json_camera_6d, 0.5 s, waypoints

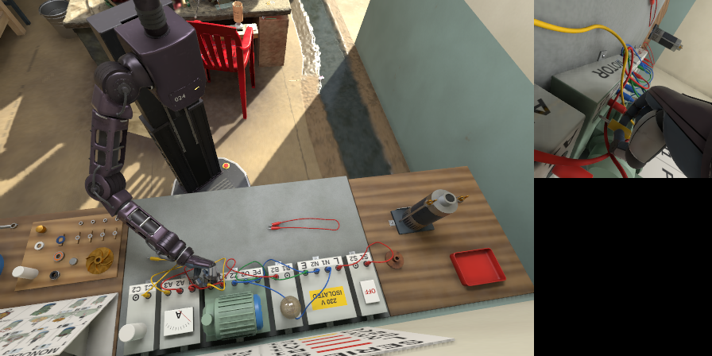R -185 357 861, 29 95 -14, 94 -25 22, 1, tips 16 28 91, 15 45 93, 5 38 52, -9 36 47, -18 35 42. Base. Camera 1026, 3 -45 -89
{"arm": {"position": [-0.185, 0.357, 0.861], "rotation": [-0.172, 0.192, 0.966, 0.943, -0.253, 0.218], "gripper": 0.001, "thumb": [0.016, 0.028, 0.091], "index": [0.015, 0.045, 0.093], "middle": [0.005, 0.038, 0.052], "ring": [-0.009, 0.036, 0.047], "little": [-0.018, 0.035, 0.042]}, "base": [0.000, 0.000, 0.000]}

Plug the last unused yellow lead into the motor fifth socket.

{"arm": {"position": [-0.184, 0.363, 0.864], "rotation": [-0.172, 0.190, 0.967, 0.942, -0.254, 0.218], "gripper": 0.000, "thumb": [0.019, 0.054, 0.070], "index": [0.024, 0.017, 0.065], "middle": [0.005, 0.038, 0.053], "ring": [-0.009, 0.036, 0.047], "little": [-0.018, 0.034, 0.043]}, "base": [0.000, 0.000, 0.000]}
